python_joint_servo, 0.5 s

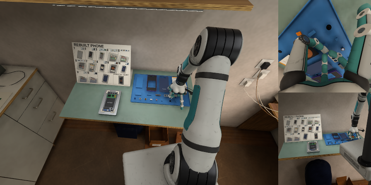R joints 21 40 108 0 31 -96, 541 -182 21, 2 -1 -100, 26 97 0, 23, tips 0 -19 133, 106 -35 135, 11 16 132, -11 16 133, -106 -34 135. Torso joints 818. Base. Camera 16 173 817, 60 -10 -80, -17 -99 0
arm.servo_j([0.365, 0.690, 1.880, 0.007, 0.545, -1.682])
arm.gripper.move(0.023)
arm.move_thumb(0.000, -0.019, 0.133)
arm.move_index(0.106, -0.035, 0.135)
arm.move_middle(0.011, 0.016, 0.132)
arm.move_ring(-0.011, 0.016, 0.133)
arm.move_little(-0.106, -0.034, 0.135)
torso.move(0.818)
base.move(0.000, 0.000, 0.000)

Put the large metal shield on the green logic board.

arm.servo_j([0.190, 0.621, 1.921, -0.002, 0.572, -1.499])
arm.gripper.move(0.020)
arm.move_thumb(0.000, -0.018, 0.132)
arm.move_index(0.105, -0.035, 0.135)
arm.move_middle(0.011, 0.015, 0.132)
arm.move_ring(-0.011, 0.014, 0.132)
arm.move_little(-0.105, -0.034, 0.135)
base.move(0.000, 0.000, 0.001)
